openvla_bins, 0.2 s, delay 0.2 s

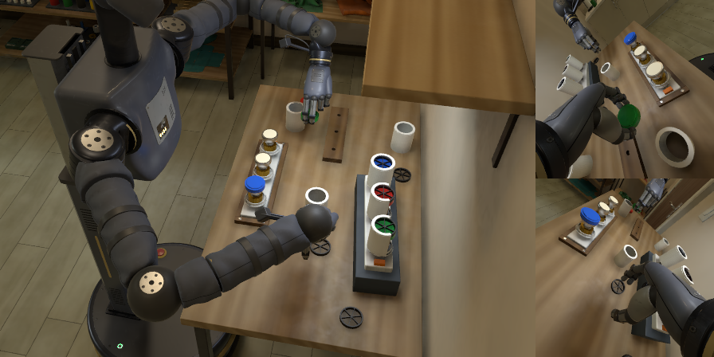R 94 141 1224, 0 69 73, 23 -71 67, 61, tips 15 9 124, 24 85 126, 6 85 125, -10 40 66, -22 39 59. L 120 -184 1532, 0 72 70, 15 -69 71, 45, tips 14 -17 124, 24 -77 125, 6 -76 125, -10 -42 56, -22 -42 51. Base. Camera 1075, 0 -70 -71

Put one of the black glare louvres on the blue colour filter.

149 155 110 128 132 134 164 128 128 128 128 128 128 128 128 128 128 128 128 128 128 128 102 132 112 128 143 145 79 128 128 128 128 128 128 128 128 128 128 128 128 128 128 128 128 128 128
